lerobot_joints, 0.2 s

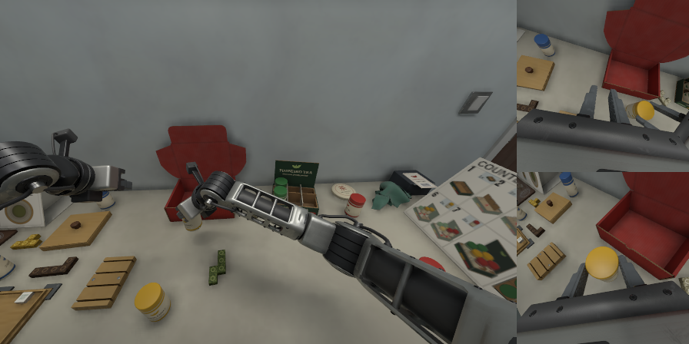R joints 53 1 -62 81 -145 63 18, 524 149 969, 47 53 -71, 75 -66 0, 55. L joints 60 68 -55 118 -129 71 49, 522 301 1075, 70 1 -71, 1 -100 0, 22. Torso joints 467. Base. Camera 128 -11 1359, 82 -11 -56, -13 -99 0
{"right_j1.pos": 53.5, "right_j2.pos": 0.9, "right_j3.pos": -62.2, "right_j4.pos": 81.4, "right_j5.pos": -145.0, "right_j6.pos": 62.7, "right_j7.pos": 17.9, "right_grip.pos": 50, "left_j1.pos": 60.2, "left_j2.pos": 67.6, "left_j3.pos": -54.5, "left_j4.pos": 118.3, "left_j5.pos": -129.1, "left_j6.pos": 71.1, "left_j7.pos": 49.0, "left_grip.pos": 20, "t1.pos": 467.3, "forward.pos": 0.0, "left.pos": 0.0, "turn_left.pos": 0.0}

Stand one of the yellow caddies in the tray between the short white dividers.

{"right_j1.pos": 53.2, "right_j2.pos": 8.0, "right_j3.pos": -59.6, "right_j4.pos": 87.7, "right_j5.pos": -143.6, "right_j6.pos": 65.2, "right_j7.pos": 18.9, "right_grip.pos": 45, "left_j1.pos": 60.2, "left_j2.pos": 67.6, "left_j3.pos": -54.6, "left_j4.pos": 118.3, "left_j5.pos": -129.2, "left_j6.pos": 71.1, "left_j7.pos": 49.1, "left_grip.pos": 20, "t1.pos": 467.3, "forward.pos": 0.0, "left.pos": 0.0, "turn_left.pos": 0.0}
